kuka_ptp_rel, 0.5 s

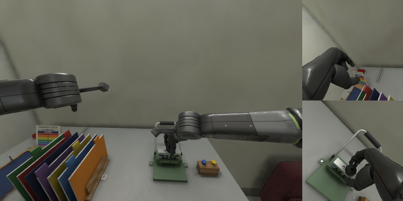R joints 130 31 -115 107 -104 60 -108, 550 -77 113, -1 0 -100, 99 16 -1, 38, tips 15 21 124, 24 74 125, 6 74 125, -10 41 60, -22 40 55. L joints -30 132 64 111 52 -98 91, 560 334 330, 43 38 -82, -61 -55 -57, 18, tips 15 -24 125, 15 -69 126, 6 -44 74, -10 -40 66, -22 -39 60. Torso joints 171. Base. Camera 184 2 491, 94 2 -35, 2 -100 0

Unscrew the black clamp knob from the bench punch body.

R: PTP_REL {A1 -0.41, A2 -18.42, A3 -1.57, A4 -16.13, A5 13.55, A6 29.91, A7 46.52}
R: GRIP(37.6)
R: SET_ring({ring_x 0.0, ring_y 1.4, ring_z 3.5})
R: SET_little({little_x 0.5, little_y -1.5, little_z 4.0})
L: PTP_REL {A1 0.12, A2 0.03, A3 0.07, A4 -0.01, A5 0.07, A6 -0.07, A7 -0.07}
